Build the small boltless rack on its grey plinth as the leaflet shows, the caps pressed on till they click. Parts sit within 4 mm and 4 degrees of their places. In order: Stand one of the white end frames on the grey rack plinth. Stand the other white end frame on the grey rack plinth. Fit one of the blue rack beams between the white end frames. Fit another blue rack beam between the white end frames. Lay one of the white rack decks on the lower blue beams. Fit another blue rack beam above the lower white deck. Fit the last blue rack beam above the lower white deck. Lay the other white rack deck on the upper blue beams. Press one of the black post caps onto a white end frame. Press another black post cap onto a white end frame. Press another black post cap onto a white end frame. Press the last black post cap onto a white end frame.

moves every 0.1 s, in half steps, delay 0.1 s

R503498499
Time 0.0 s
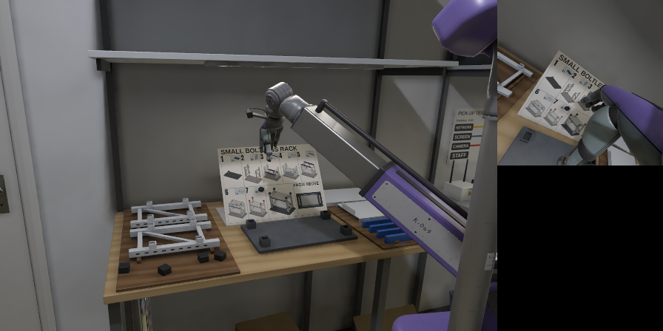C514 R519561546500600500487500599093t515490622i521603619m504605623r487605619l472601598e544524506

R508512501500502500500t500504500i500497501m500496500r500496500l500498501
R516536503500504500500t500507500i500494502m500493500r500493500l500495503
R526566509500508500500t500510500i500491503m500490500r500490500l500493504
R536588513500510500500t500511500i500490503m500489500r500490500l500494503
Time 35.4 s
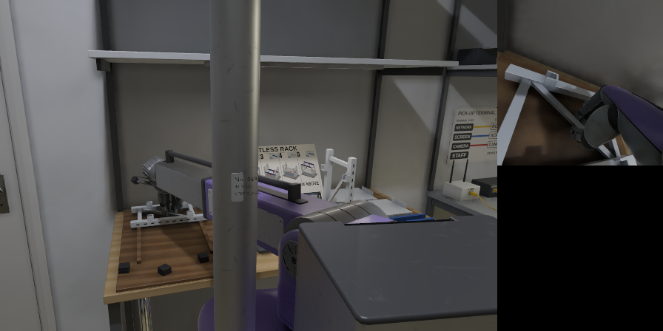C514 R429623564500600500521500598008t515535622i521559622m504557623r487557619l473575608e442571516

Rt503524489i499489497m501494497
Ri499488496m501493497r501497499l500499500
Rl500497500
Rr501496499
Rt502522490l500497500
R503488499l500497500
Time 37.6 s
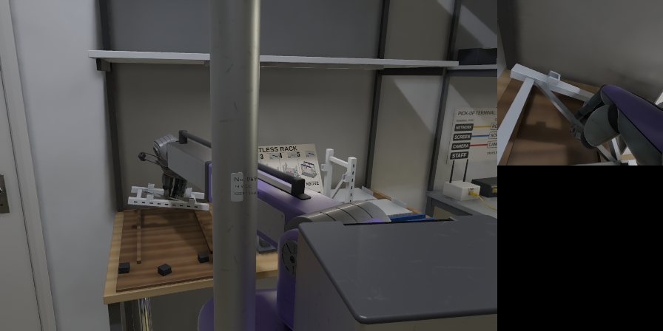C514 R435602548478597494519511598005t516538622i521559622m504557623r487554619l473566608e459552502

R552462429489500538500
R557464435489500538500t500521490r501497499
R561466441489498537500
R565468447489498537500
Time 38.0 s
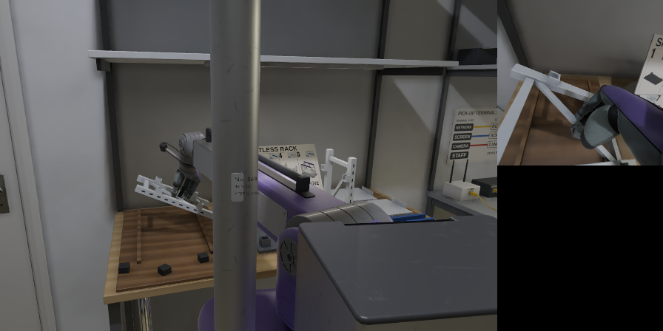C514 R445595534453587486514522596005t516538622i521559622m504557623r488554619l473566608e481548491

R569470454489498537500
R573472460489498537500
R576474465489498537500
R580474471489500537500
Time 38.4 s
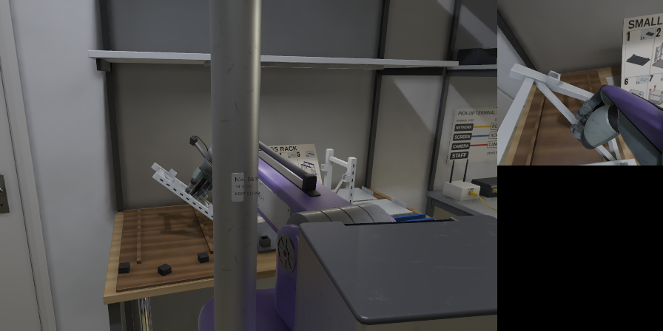C514 R459589526433571480506532595005t516538622i521559622m504557623r488554619l473566608e502549485

R584476479491500539500
R588478484491498539500
R593480490489498537500
R594480497490498535500i500488496r500496498
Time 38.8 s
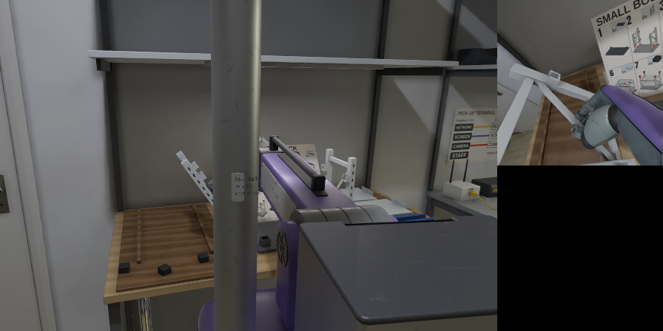C514 R476584522416549475496539592005t516538622i521559622m504557623r488554620l473566608e525553483

R599482503489500537500
R601482508489500537500
R602484510491498537500
R604486513491498537500
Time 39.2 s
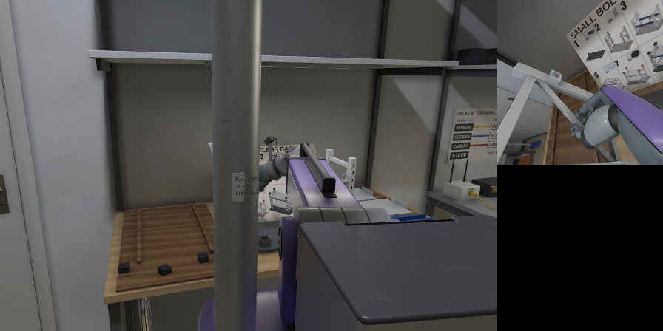C514 R496580524407524472485543589005t516538621i522560622m504557623r487554619l473566608e547559486

R599490514490498535500
R589498512491498531500
R561514509495500521500
R531526502498500512500
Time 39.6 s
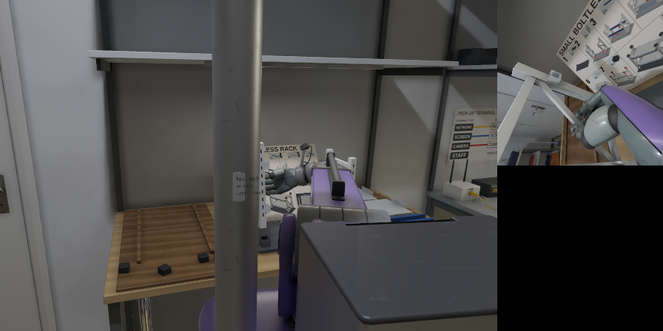C514 R513580526404502471475544586005t516538621i522560622m504557623r487554619l473566608e564568491

R509520499
hold
hold
R501498498t500520491i499486496
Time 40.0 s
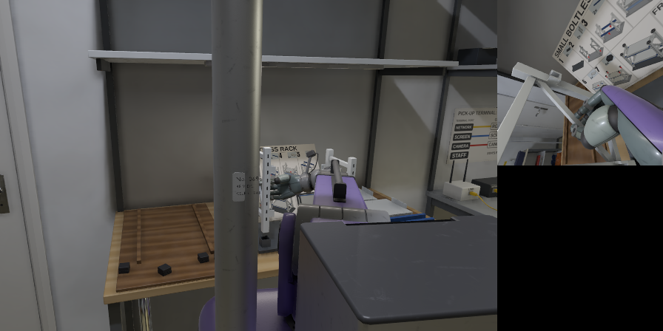C514 R514582527404500471474544586005t516538621i522560622m504557623r487554619l473566608e565571491

R501498498
hold
hold
R499498497
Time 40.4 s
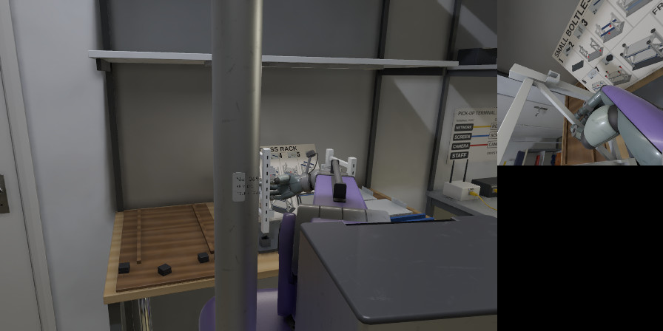C514 R514583527404500471474544586005t516538622i522559622m504557623r487554619l473566608e565571491

hold
hold
hold
R503510499
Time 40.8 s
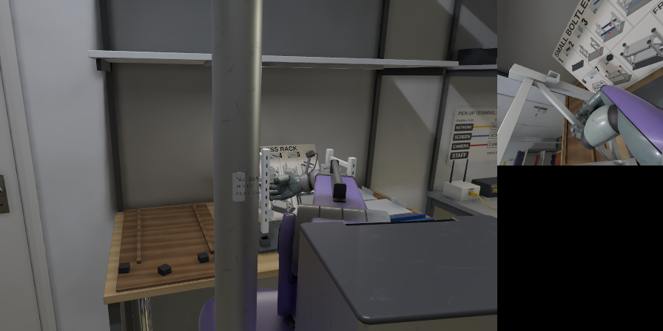C514 R514583527404500471474544586005t516538622i522559622m504557623r487554619l473566608e565571491

R503524497497500501500
R503528497
R503526497
R503514499
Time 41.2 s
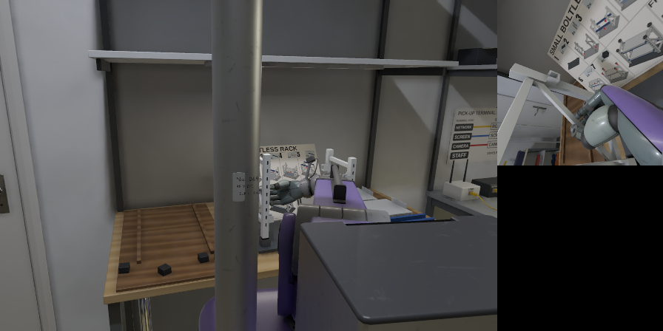C514 R514588526404499471473545585005t516538622i522559622m504557623r487554619l473566608e565575491

hold
hold
hold
hold
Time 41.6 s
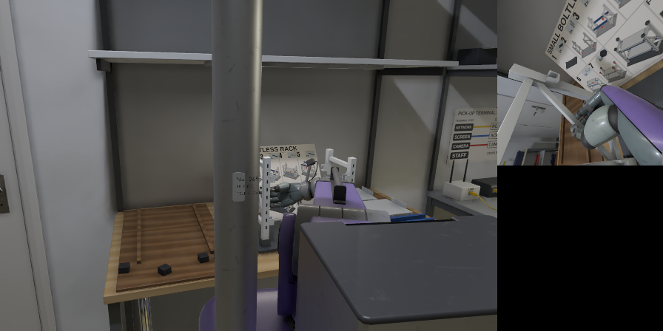C514 R515589527404499471474545585005t516538622i522559622m504557623r487554619l473566608e565577491

R501498498
hold
hold
hold
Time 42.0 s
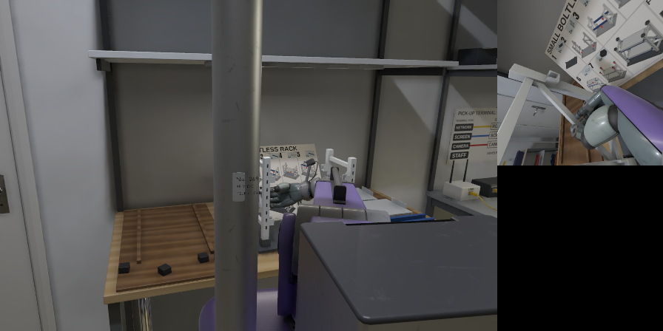C514 R514589527404499471474545585005t516538622i522559622m504557623r487554619l473566608e565577491

hold
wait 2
R501508498
R501518498
R503522499
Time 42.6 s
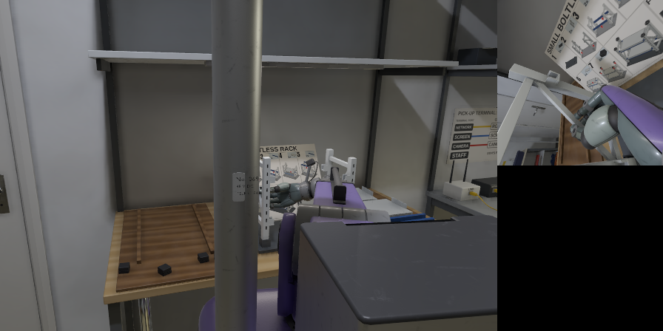C514 R514590527404499471474545585005t516538622i522559622m504557623r487554619l473566608e565577491

R503520499
hold
R501502498
hold
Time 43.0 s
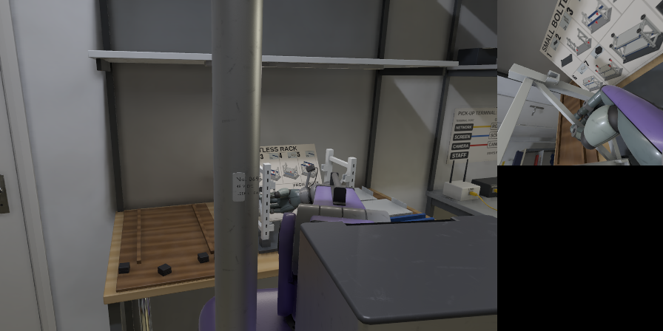C514 R515594527404499471474545585005t516537622i522559622m504557623r487554619l473566608e565581492

hold
R501500498t500511496i499494499m500497499r500498499
Rt499500500i499500500m500501500r500501500
Rt500499500i500501500l500501500
Rm500501500r500501500
Rt500500499i501501500r500501500l500502500
Rt500500499i500501500m500501500r500502500l500502500
Rt499496500i500505501m500505500r500505500l500505500
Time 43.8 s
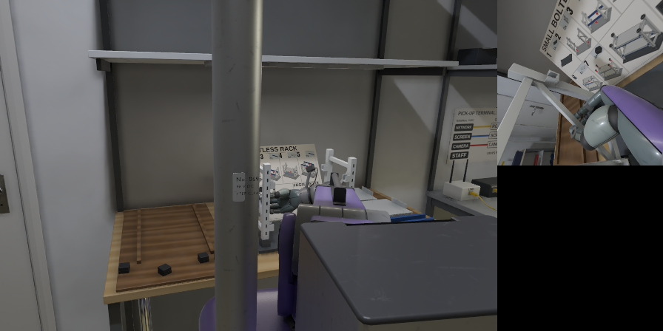C514 R515595527404499471474545585010t516535622i522561622m504558623r487555619l473567608e565581492

Rt499491500i500508501m500509500r500511500l500508500
Rt499491500i500507500m500509500r500512500l500508500
Rt500494500l500504500
Rt500498500
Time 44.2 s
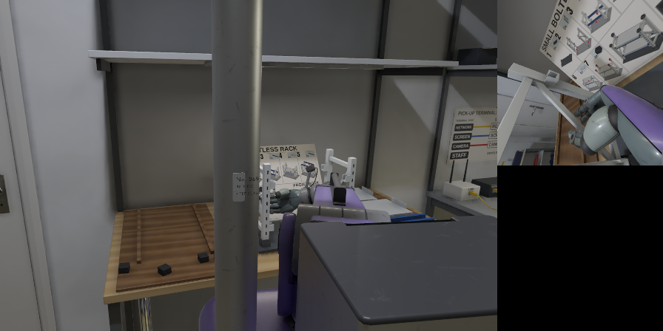C514 R515595527404499471474545585027t515526622i522568623m504568623r487568619l473576607e565581492

Rl500499500
R504498499501502498500l500498500
R513496500502506494500l500497500
R525494502503510491500l500497500
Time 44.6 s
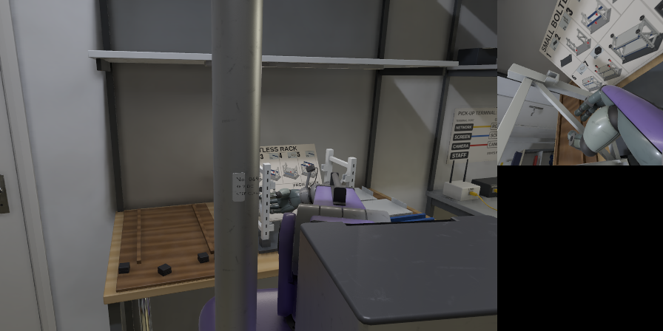C514 R516595527404501473476545586028t515526622i522569623m504568623r487569619l473574608e566580491

R537488502503514486500l500497500
R540484501503516484500
R534484499503514486500
R523488500503508492500
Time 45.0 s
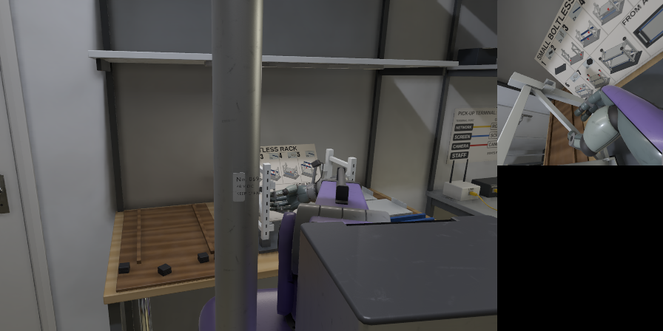C514 R523593528402511482489545589028t515526622i522569623m504568623r487569619l473571608e569574486

hold
hold
hold
R510476495503498492500t500502500i499501500m500498500r500499500l500497500
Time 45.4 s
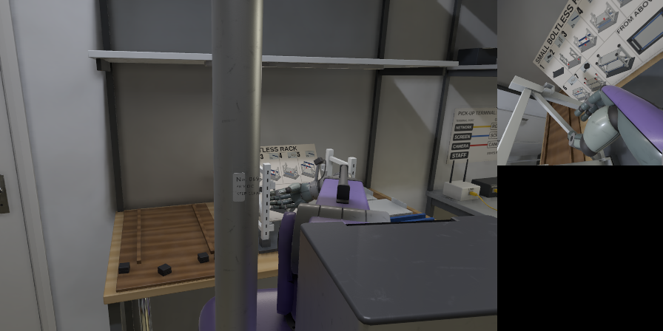C514 R524592528402512484491544589028t515526622i522569623m504568623r487569619l473571608e570573486

R522452491506496483500t500503500i499498500m500497500r500497500
R534424487510492476500t500503500
R540408482512490470500
R539404473516488467500i500501500
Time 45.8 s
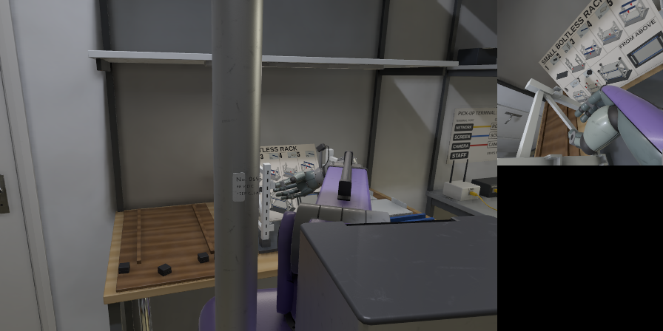C514 R531579526406529481493540592022t515529622i521567623m504565623r487566619l472568608e573557485

R531418460516486467500t500505499i500499500m500498500
R514446435516486472500t500501500i500501500m499500500
R498472415517484476500
R492492421512486483500i500498500m500501500
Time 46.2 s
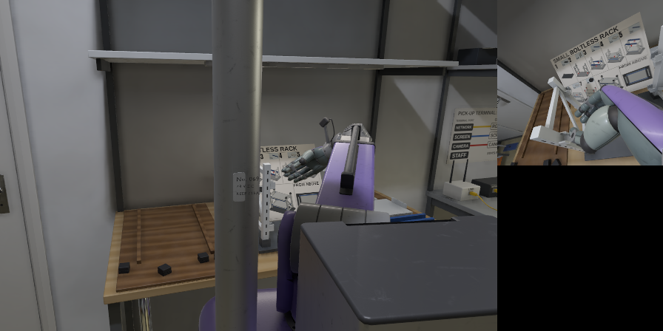C514 R535568514417551477492530595020t515531622i521568623m504565623r487566619l472568608e573541474

R491500442508490488500t500498500
R495502471t500499500
R498500489
hold
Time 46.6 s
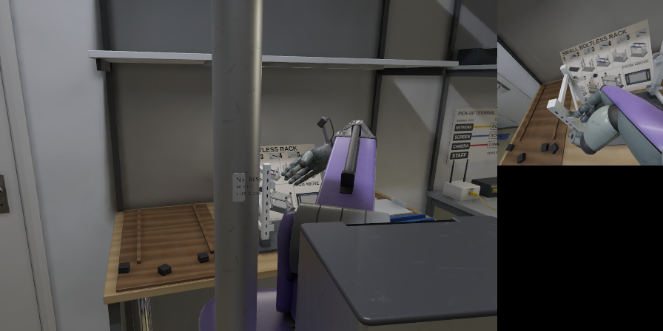C514 R534568506421556476490526596021t515530622i521565623m504565623r487566619l472568608e571540467

hold
B500498500
B499492500
B497484500
B495475500
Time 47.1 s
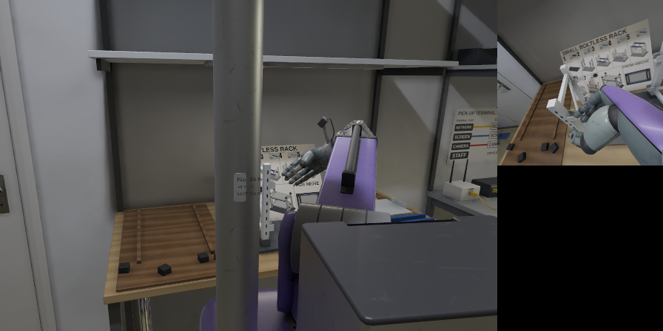C514 R535568506421556476490527596021t515530622i521565623m504565623r487566619l472568608e574540467

B494467500
B494460499
B493452499
B491446500
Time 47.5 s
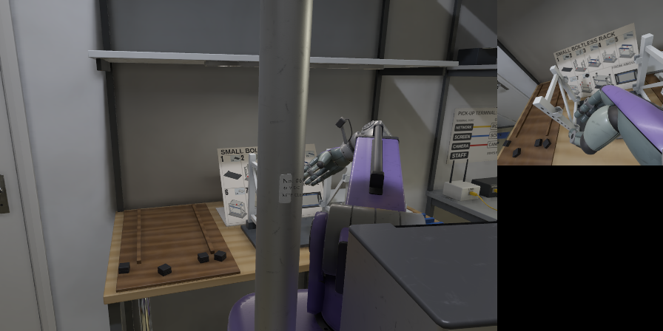C514 R551568505421556476490527596021t515530622i521565623m504565623r487566619l472568608e592540467

B490441500
B489436499
B489433499
B489431499
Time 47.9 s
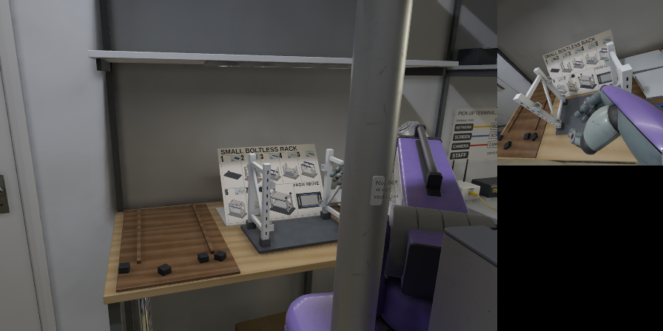C514 R578568504421556476490527596021t515530622i521565623m504565623r487566619l472568608e619540465

B489431499
B488430500
B488431500
B489432499
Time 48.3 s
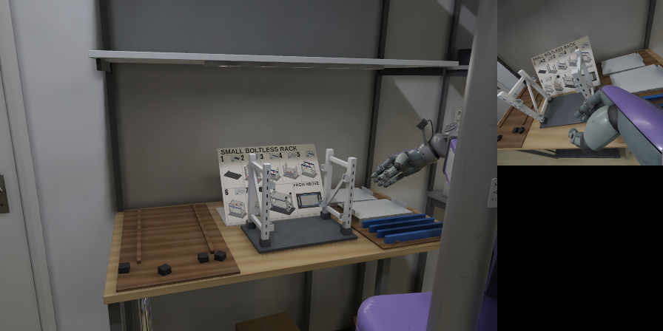C514 R608568503421556476490527596021t515530622i521565623m504565623r487566619l472568608e649540464

B490437499
B490442500
B491447500
B492453499
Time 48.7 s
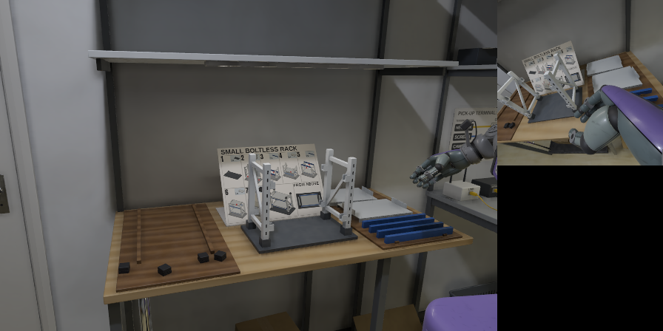C514 R636568502420556476490527596021t515530622i521565623m504565623r487566619l472568608e675540463

B493460499
B495468500
B496476500
B497484500
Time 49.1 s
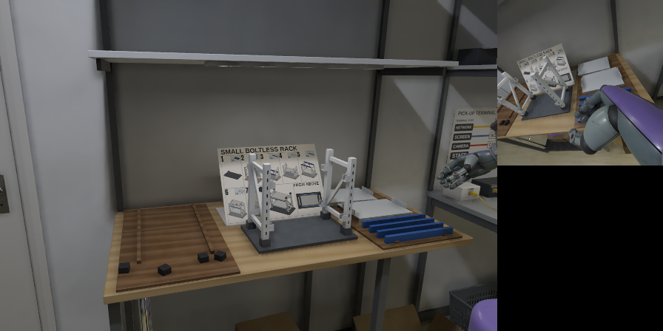C514 R652568501420556476490527596021t515530622i521565623m504565623r487566619l472568608e690540463

hold
hold
hold
hold
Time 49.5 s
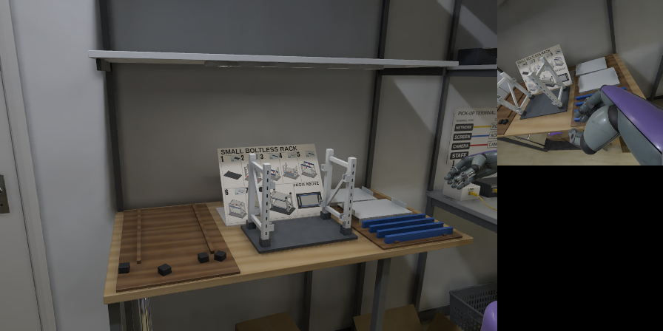C514 R655568501420556476490527596021t515530622i521565623m504565623r487566619l472568608e692540462

hold
R500510506504496493500
R497522516508494484500
R493536525512490477500
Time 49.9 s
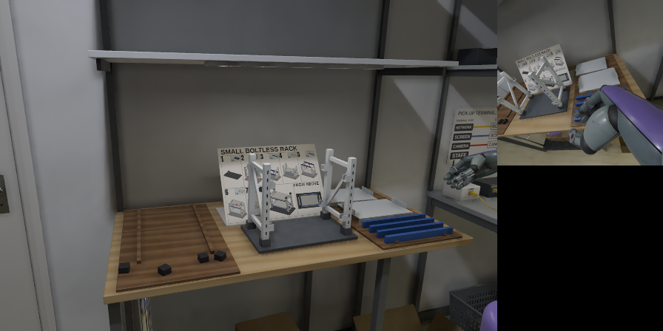C514 R655570502423559476490525596021t515530622i521565623m504565623r487566619l472568608e690541464

R492544531514488471500
R493546533517488470500
R493546533517486468500
R492548531517486468500
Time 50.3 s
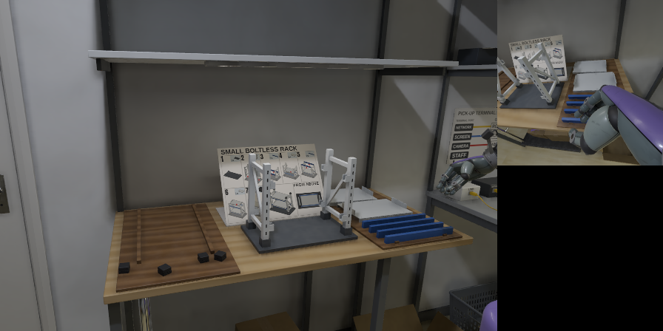C514 R654579509438575477485517597021t515530622i521565623m504565623r487566619l472568608e685543470

R491548533517488468500
R492548531517488468500
R492548531517488468500
R492550531517486468500
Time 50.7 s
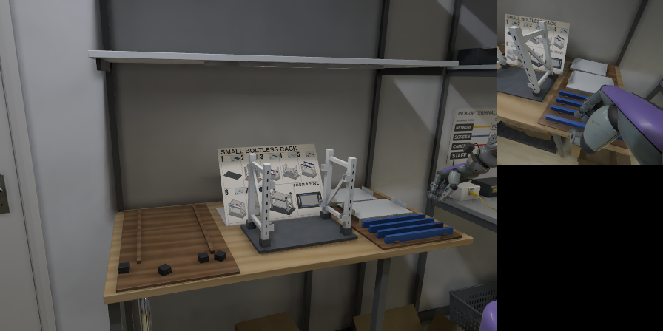C514 R652590516459590482479510597021t515530622i521565623m504565623r487566619l472568608e677548474

R491548533517486468500
R492550531517488468500
R492550531517488470500
R492552531517486470500
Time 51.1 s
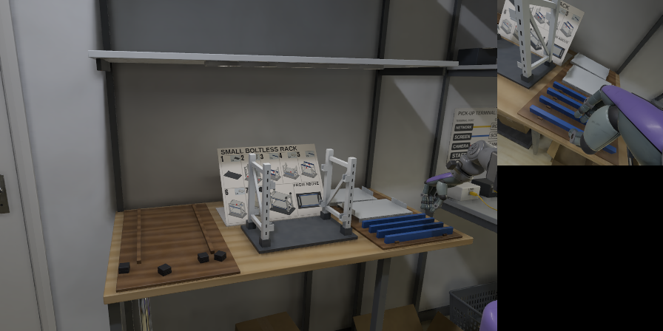C514 R651601523482598491471504596021t515530622i521565623m504565623r487566619l472568608e669554478

R492554529517488470500
R494552517512492479500
R497544508506496489500
R499526502
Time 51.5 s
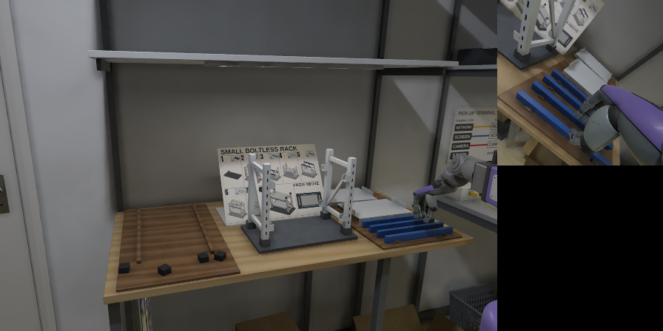C514 R650613529500600499464501593021t515530622i521565623m504565623r487566619l472568608e663563480

hold
R503500499502500501500
R503498499
hold
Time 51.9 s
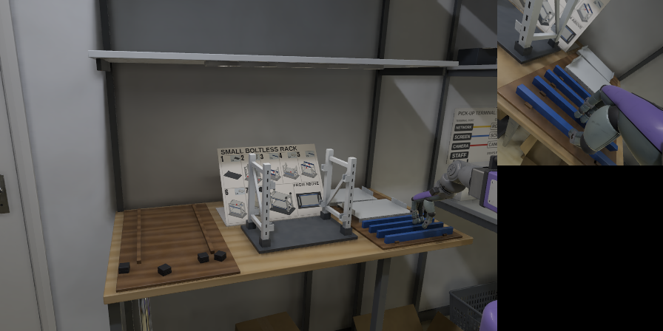C514 R650615529500600500464500593021t515530622i521565623m504565623r487566619l472568608e663564479

R501506498
R501520498
R501530498
R503532499
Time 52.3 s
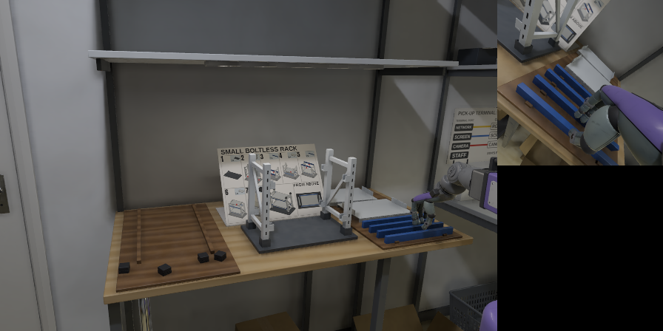C514 R650618529500600500464500593021t515530622i521565623m504565623r487566619l472568608e663567479

R503530499
R501528498
R501520498
hold
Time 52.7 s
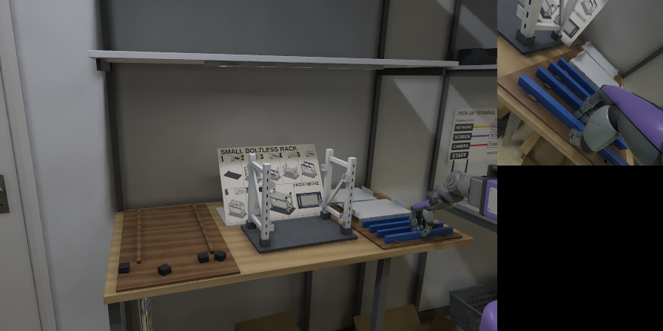C514 R650625529500600500464500593021t515530622i521565623m504565623r487566619l472568608e663572479

hold
Rt500501500m500498500r500499500l500498500
Rt500504500i500497500m500495500r500496500l500494500
hold
Rt500504500i500497500m500495500r500496500
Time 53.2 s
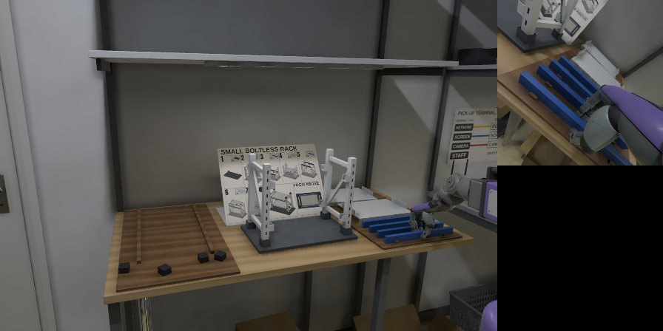C514 R650625529500600500464500593017t515532622i521564623m504562623r487564619l472565608e663572479

Rt500504500i500497499m500495500r500496500l500497500
Rt500504500i500497499m500497500r500496500l500497500
Rt500504500m500501500r500496500l500497500
Rt500499500i501500500r500496500l500497500
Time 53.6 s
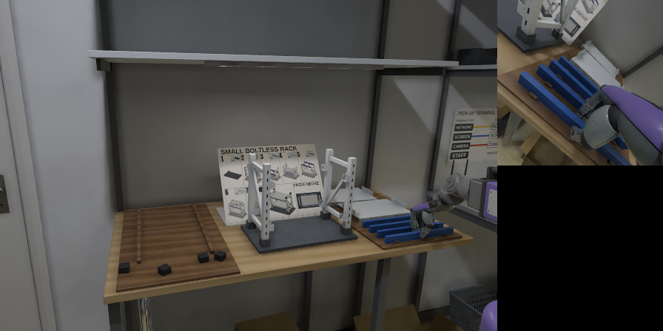C514 R650625529500600500464500593010t515535622i521561622m504559623r487559619l472560608e663572479

Rt500507497i500501500m500496498r500498500
Rt501515494i500496499m500493498
Rt502522490i499492498m500491497r501496499
hold
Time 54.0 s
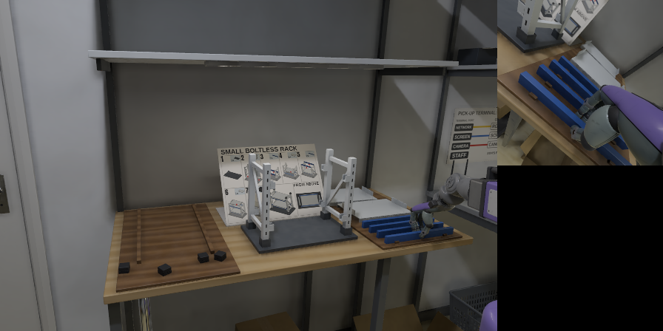C514 R650625529500600500464500593008t515537621i521561622m504559623r487558620l472558608e663572479

Rr501495498
Rt502519492i500492498r501494498
R501496498
R501476498r500495498
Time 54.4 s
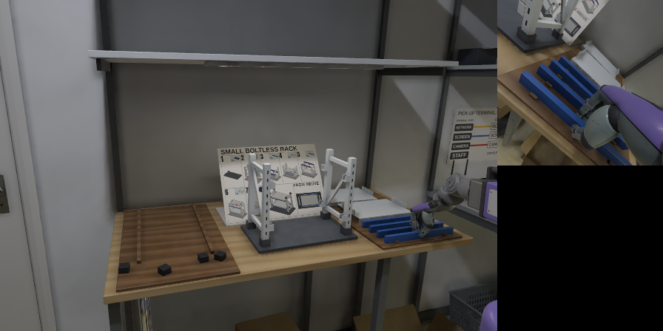C514 R650625529500600500463500593007t515538621i521560622m504559623r488558620l472558608e663572479

R501454498
R503442499
R503448499
R503468499i500490497m501492497r501499500
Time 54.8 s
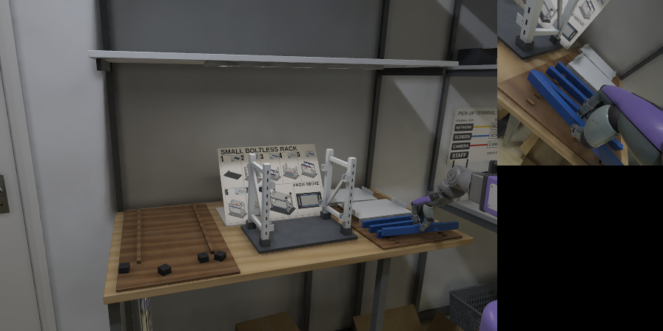C514 R650616529500600500464500593007t517538621i521561622m504558623r487555619l472558608e663564479

R501486498
hold
hold
hold
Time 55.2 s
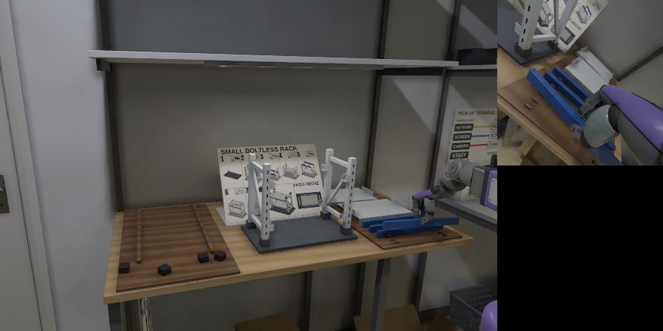C514 R650614529500600500464500593007t517538621i521561622m504558623r488556619l472558608e663563479

hold
Rt499518492m500492496r500497499
R502498501
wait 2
R503498499
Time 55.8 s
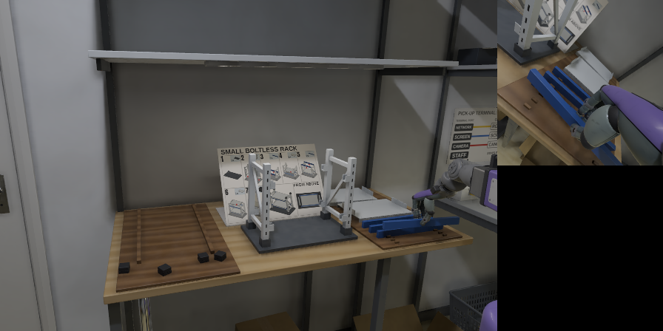C514 R650614529500600500464500593006t517538621i521561622m503558623r488555619l472558608e663563479

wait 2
R480494491500496500500
R456490481499492502500
R430484470499488502500
R411480463499484504500
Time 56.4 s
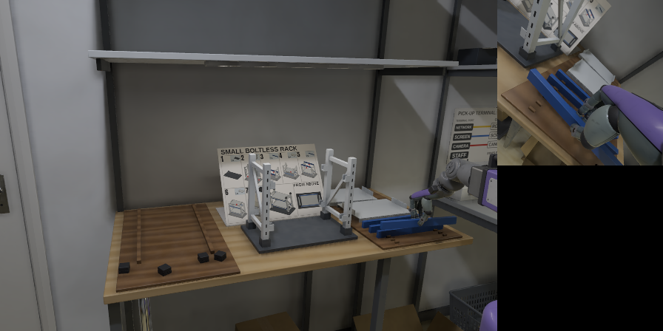C514 R644613527499600500460500592006t517538621i521561622m503558623r488555619l472558608e658562477

R402478460499480504500t498517492m501491496r500498499
R402478460501480504500
R400478459501480504500
R400480459499482504500
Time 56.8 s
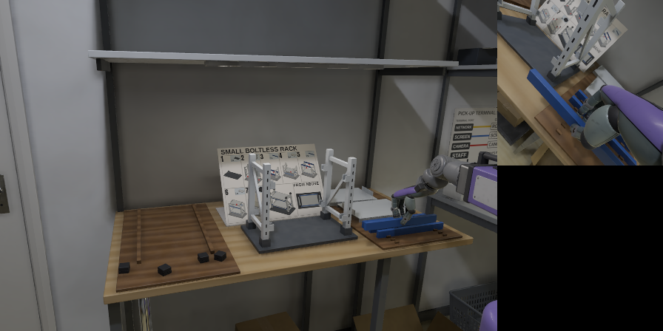C514 R624609518498600500448499586007t516538621i521561622m504558623r488555619l472558608e645559471

R400480459499482504500
R400478459498480506500
R402478460498480506500
R399478461500480506500t498518492r500499500
